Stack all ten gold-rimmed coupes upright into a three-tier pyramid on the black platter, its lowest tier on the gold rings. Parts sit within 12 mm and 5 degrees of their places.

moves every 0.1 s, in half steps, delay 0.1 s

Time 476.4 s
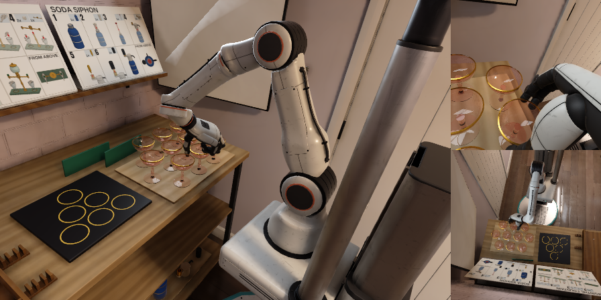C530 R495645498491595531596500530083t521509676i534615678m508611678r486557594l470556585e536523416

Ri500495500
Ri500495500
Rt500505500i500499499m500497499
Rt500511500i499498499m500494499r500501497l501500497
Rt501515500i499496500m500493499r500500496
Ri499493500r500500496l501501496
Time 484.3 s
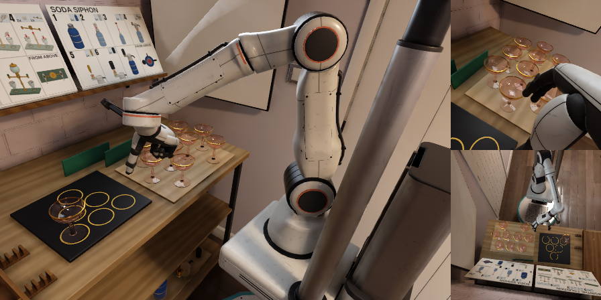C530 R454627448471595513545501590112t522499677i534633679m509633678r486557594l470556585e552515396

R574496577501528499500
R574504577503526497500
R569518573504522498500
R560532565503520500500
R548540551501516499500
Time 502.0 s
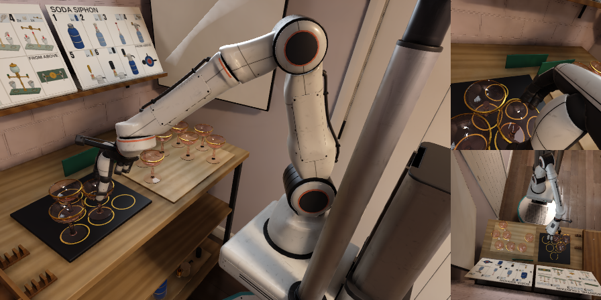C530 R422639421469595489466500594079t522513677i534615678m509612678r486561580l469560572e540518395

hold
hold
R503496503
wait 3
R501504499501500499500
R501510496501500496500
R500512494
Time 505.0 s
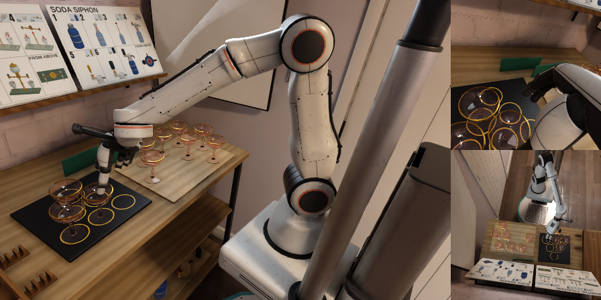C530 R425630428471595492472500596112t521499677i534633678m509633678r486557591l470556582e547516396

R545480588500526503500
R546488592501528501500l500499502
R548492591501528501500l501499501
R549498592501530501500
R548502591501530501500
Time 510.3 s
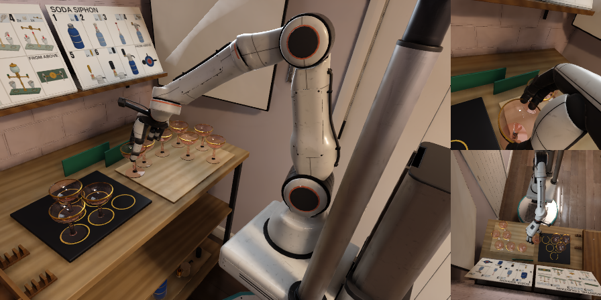C530 R434631465468594491472500596078t521514676i534614678m509612678r486561580l469559572e547517404

R472494480499468501500
R475494483500470503500
R478496486500472503500
R481498486499476501500
R481496486499476501500
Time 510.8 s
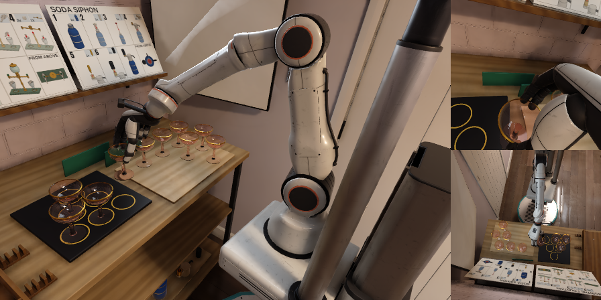C530 R427630460472594482446500584078t521514676i534614678m509612678r485561579l469560572e545518406

R481496486500476500500
R478498486500476500500
R476498484499476501500
R476498482499474501500
R472502478499468501500
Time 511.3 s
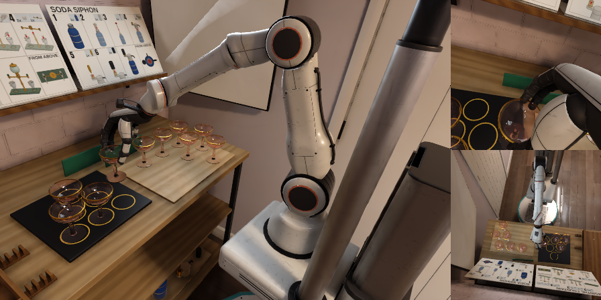C530 R420630455478595476428500569078t521514676i534614678m509612678r485561579l469560572e540520409

R465504474497464503500
R464510471497464503500
R467516468499464501500
R471522469499468501500
R477526474497474503500
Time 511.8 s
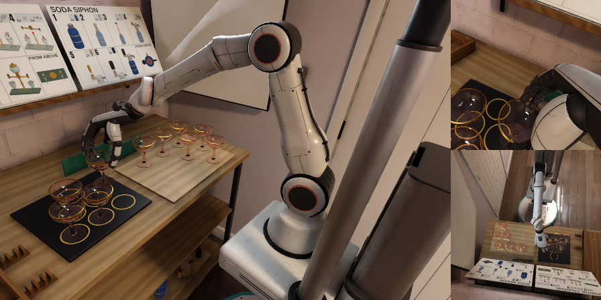C530 R411634447487595470409501541078t521514676i534614678m509612678r485561579l469560572e530525414

R486526482497486503500
R495522490499496501500
R500510494
hold
hold
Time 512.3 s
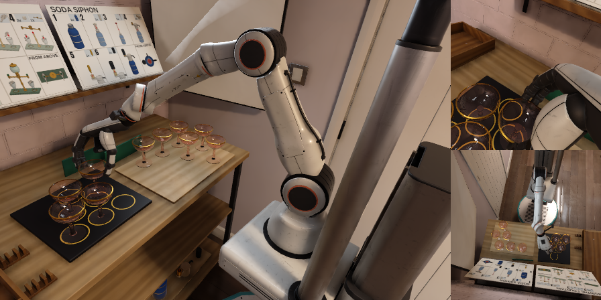C530 R408639444489594469405500532078t521514676i534614678m509612678r485561579l469560572e526527416

R505506497
R505516494
R505520491
R504518493
R503512494
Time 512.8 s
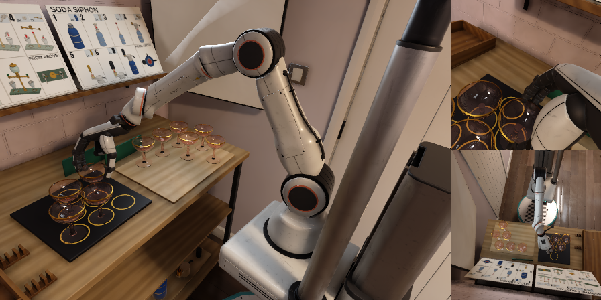C530 R408643442489594468405500532078t521514676i534614678m509612678r485561579l469560572e525528416

R503508497
hold
hold
R503500500t500510500i500495500m500495499
Rt500503500i500498500m500498500
Rt500499500i500501500m500501500
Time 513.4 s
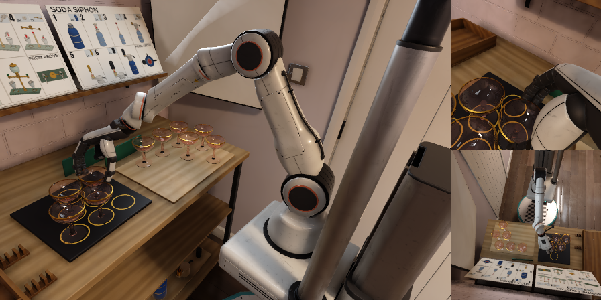C530 R408645442489594468405500532079t521512676i534614678m509612678r485561579l469560572e525528416

Rt500499500i500501500
Rt500499500i500502500m500502500
Rt500498500i500503500m500503500
Rt500495500i500507500m500507500r500499502l500499502
R503496500t500491500i500511500m500514500
R503484500t500488500i500514500m500517500r500497508l501497507
R503468500t500493500r500498505l501499504
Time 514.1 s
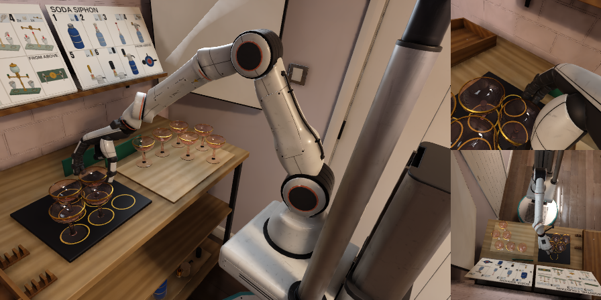C530 R409644441489594468405500532105t521502677i534628678m509628678r486559583l469558576e525528416

R510456507500502500500t500498500r501496506l501498507
R524452518500508500500r500498505l501499506
R545454537500518500500l501499505
R565456553500526500500r500500503
R574462561500532500500r500501502
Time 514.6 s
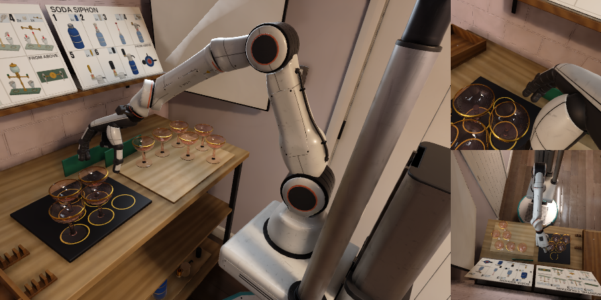C530 R415633447486594470409499542112t521499677i534633678m509633678r486556591l470556584e532524414

R577468564500534500500r500501502
R576478559501536499500
R574484558500536497500
R574490555500536497500
R575496557501536499500
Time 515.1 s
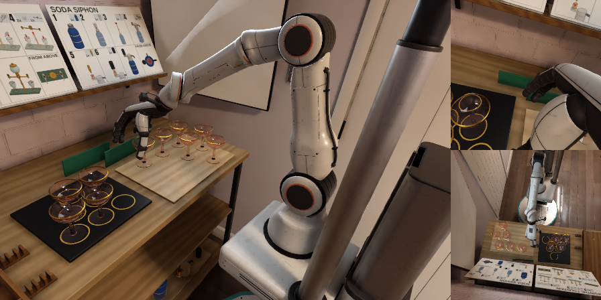C530 R434626464475594476428499570112t521499677i534633678m509633678r486557593l470556584e548517408

R571498553501536499500
R567498551501536499500
R565498550501534499500
R564496549500532497500
R562496547500532497500
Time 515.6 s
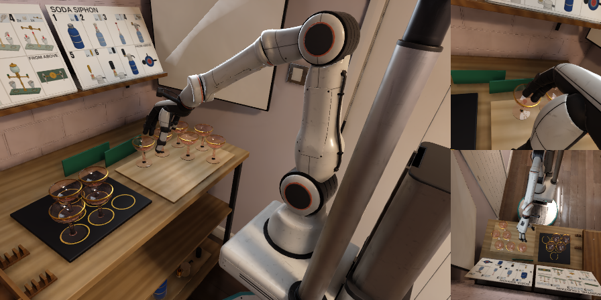C530 R454625480468594486458500591112t521499677i534633678m509633678r486557593l470556584e559514402

R562496547501534499500
R564498549501536499500
R565498550500536497500
R568496550500536497500
R568494550501536499500
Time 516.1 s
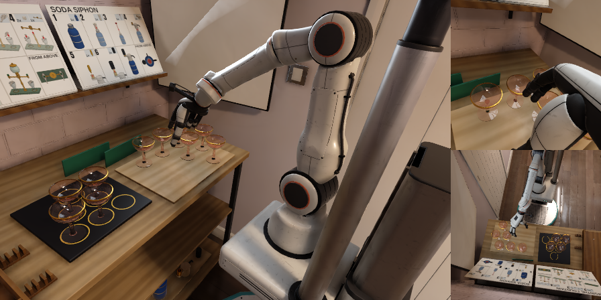C530 R471624493465593496490500600112t521499677i534633678m509633678r486557593l470556584e563514399

R569492551501538499500
R574492552501538499500
R575496554501538499500
R577506555500538497500
R577520558500538497500
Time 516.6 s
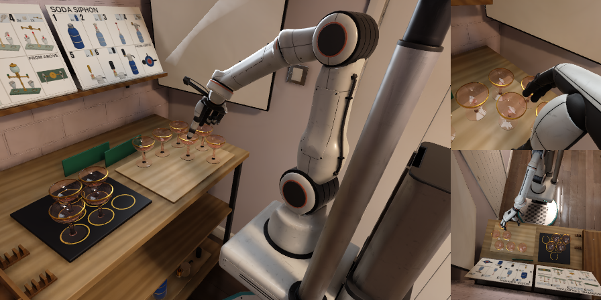C530 R488623507465593507522500598112t521499677i534633678m509633678r486557593l470556584e564514398

R577530558501538499500
R572538551501534499500
R564542546501528499500
R547538534501520499500
R528528520
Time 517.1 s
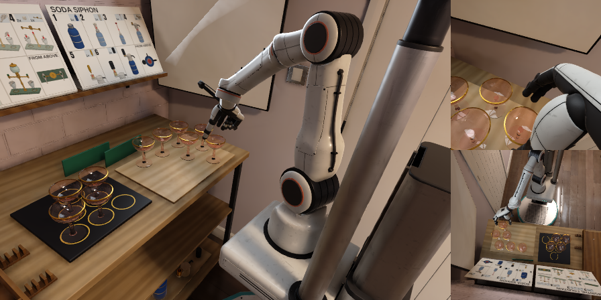C530 R508633522468593517550501586112t521500677i534633678m509633678r486557593l470556584e559515408

R513516506
hold
hold
R500502500t500501500
R501514499t500505500i500495500m500495500
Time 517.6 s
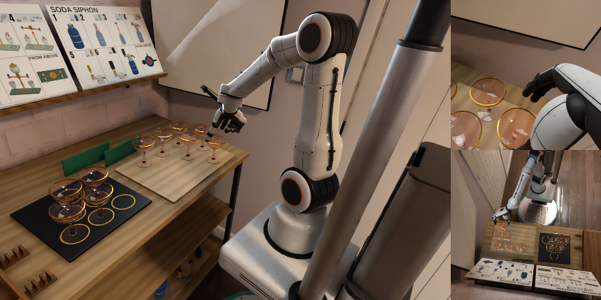C530 R510636523469593518551500586112t521500677i534633678m509633678r486557593l470556584e559516410

R503526497t500505500
R503536497t500505500i500495500m500495500
R501536499t500505500i500495500m500495500
R501528499t500505500i500495500m500495500
R501516499t500505500i500495500m500495500
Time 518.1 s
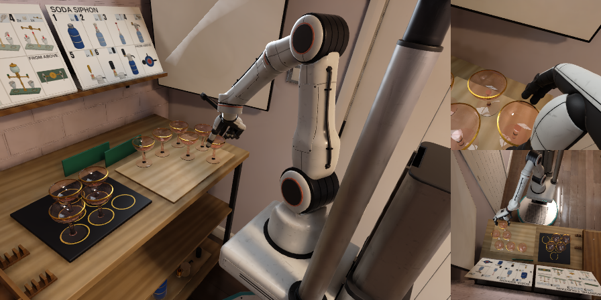C530 R510644523469593518551500586095t521508677i534624678m509625678r486557593l470556584e556517414

R501508499t500505500i500495500m500495500
R501502499t500505500i500495500m500495500
Rt500504500i500495500m500495500
Rt500499500i500495500m500495500
Ri500495500m500495500
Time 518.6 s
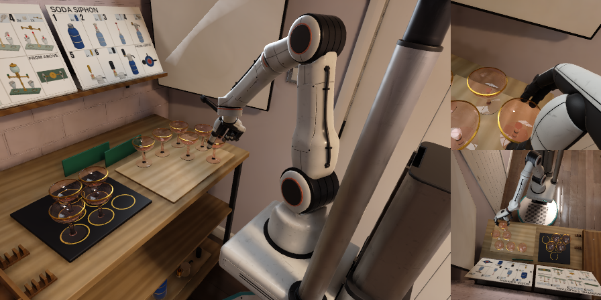C530 R510645523469593518551500586082t521513677i534616678m509617678r486557593l470556584e555517415

Ri499500500m500495500
Ri500501500m500495500
Rm500495500
Rm500499500
Rt500506500i500498500m500498499r500500499
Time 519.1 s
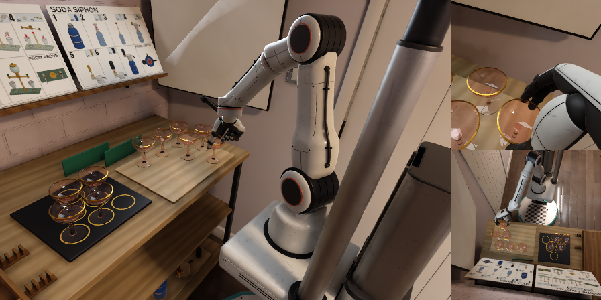C530 R510645523469593518551500586081t521511677i534616678m508611678r486557593l470556584e555517415

Rt500511500i499495500m500497499r500501496l500501497
Rt500514500i499494500m500494499r500500496l501501496
Rr500500496
Rt501513499i500493499m500492498r500500496l501501497
R501496499r500501496l501501497
R501484499r500501496l500501497
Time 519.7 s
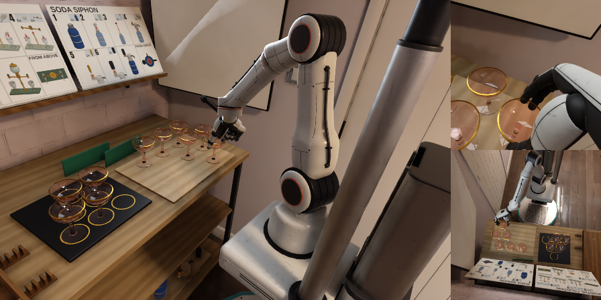C530 R510645523469593518551500586077t521514677i534614678m508611678r486557587l470557579e555517415

R500468494m500493499r500501496l500501497
R496450475
R487436451t500514500r499501496l500501497
R475436429
R459442417499498499500
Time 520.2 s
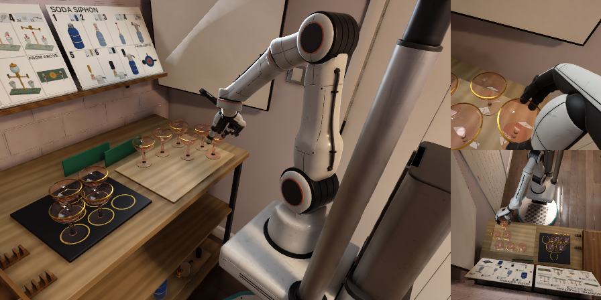C530 R508634516469593519551500586077t521513677i534613678m508610678r486559581l469559574e562514402

R443454417t501514499r500502499l500500498
R428466425
R417472431497496500500
R413474436
R412474440497496500500
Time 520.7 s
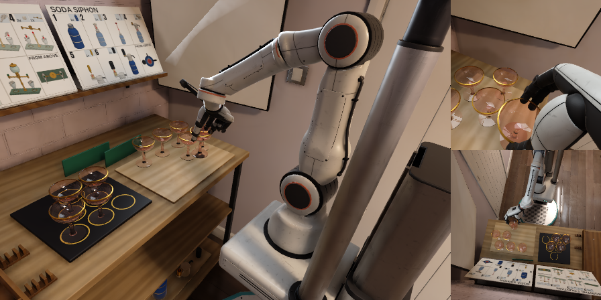C530 R490623495470594519551499586077t521514677i534613678m508610678r486560580l469559572e565514396

R407472439
R409472437497496503500
R413472436497496503500
R411470437
R407470441497496500500
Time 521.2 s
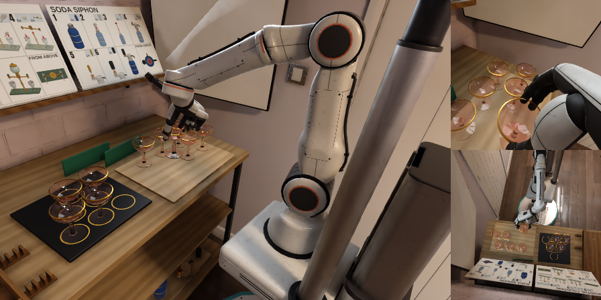C530 R466615478470594518549499587077t521514677i534613678m508610678r486560580l469559572e557514398

R405472450497494500500
R403472459
R399470460499496501500
R400472465
R400472465500496503500
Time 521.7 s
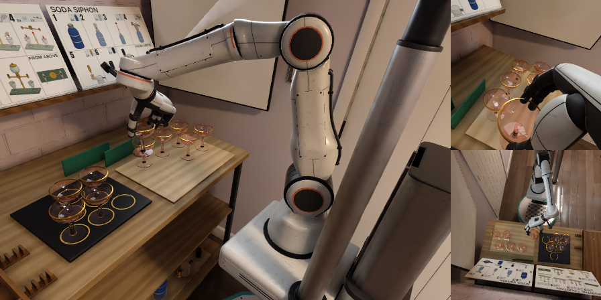C530 R442609466470594517547499588077t521514677i534613678m508610678r486560580l469559572e544517400

R399474463
R399478463500496503500
R399482463
R399488463499496504500
R399494463
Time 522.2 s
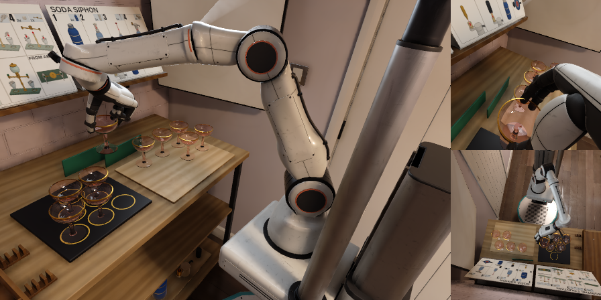C530 R413603456470594517546499589077t521514677i534613678m508610678r486560580l469559572e523526400

R403508462500496503500
R406524461
R424550465
R444574469499496504500
R469592478
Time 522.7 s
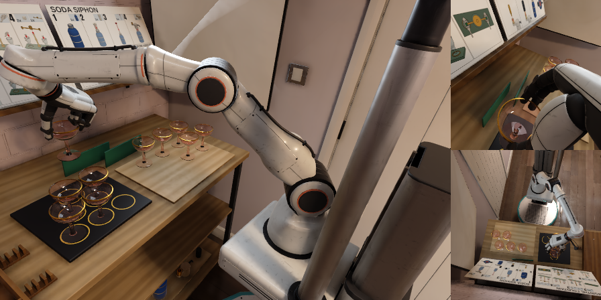C530 R387608446470594516544499590077t521514677i534613678m508610678r486560580l469559572e500546397

R488600484
R504598490500498503500
R511582494
R514558496
R513534498
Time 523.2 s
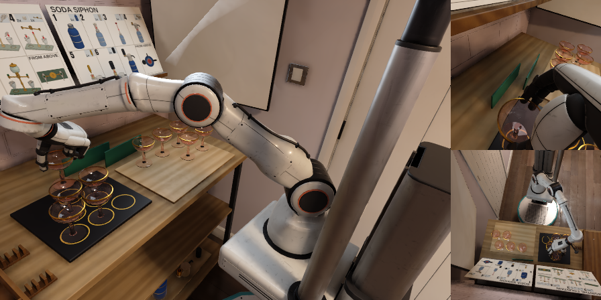C530 R384636441468594515543500590077t521514677i534613678m508610678r486560580l469559572e495553396

R508510500
R504500501
hold
hold
hold
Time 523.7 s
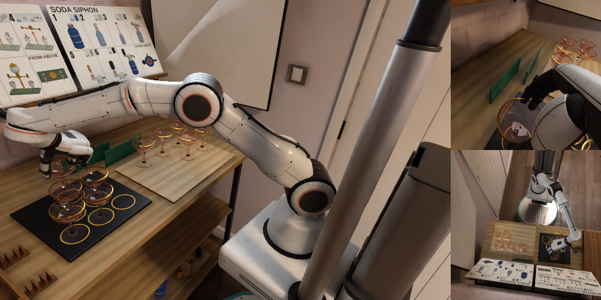C530 R384639441468594515542500591077t521514677i534613678m508610678r486560580l469559572e495553396

hold
hold
R506496500
hold
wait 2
R506506500
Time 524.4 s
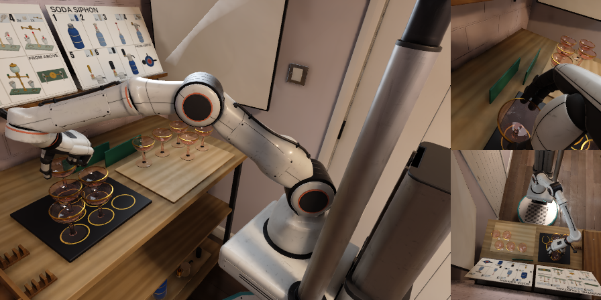C530 R385639441468594515542500591077t521514677i534613678m508610678r486560580l469559572e495552396

R510514498499500499500
R513518498
R511516499497500500500
R508514500
R506506500
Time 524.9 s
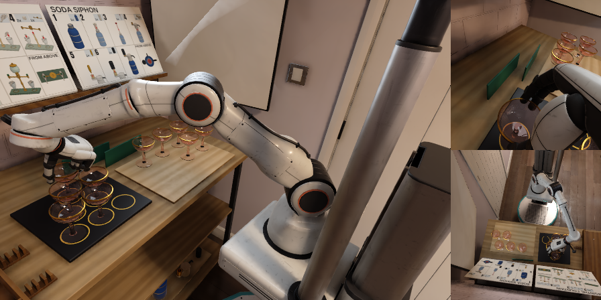C530 R386644441469594513542501591077t521514677i534613678m508610678r486560580l469559572e495552396

R504502498
R503498500
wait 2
R503500500t501507500i500497500m500496500
Rt499500500i500500501m500499500
Rt500499500i500501500m500501500
Rt500499500i500502500m500502500
Rt500499500m500503500
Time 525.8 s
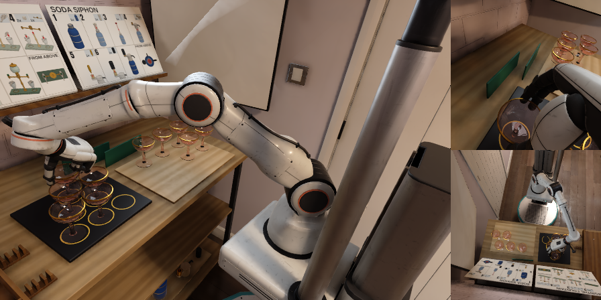C530 R386645441469594514542501591079t521512677i534614678m509611678r486560580l469559572e495552396

Rt500498500i500503500m500503500
Rt500493500i500509500m500512500r500499502l501498505
R503496500t500488500i500514500m500517500r500497509l500498504
R503482500t500489500i500514500m500516500l501498508
R504466501t500495500r500499504l501499505
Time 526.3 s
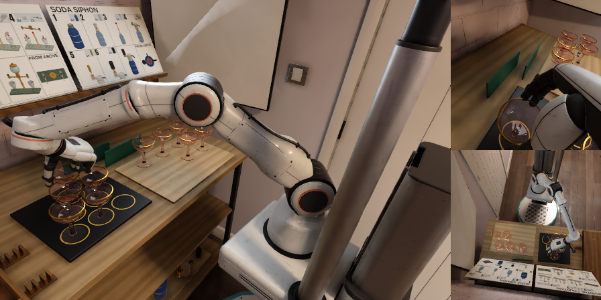C530 R387645441469594513542501591105t521502677i534628678m509628678r486558586l469557576e495552396

R512452508r500500503l501500502
R522446517500504500500t500501500r500500503l500500502
R542446534500510500500r500500503l500500502
R561450552500514500500r500500503l500500502
R574458564500516500500r500500503l501500502
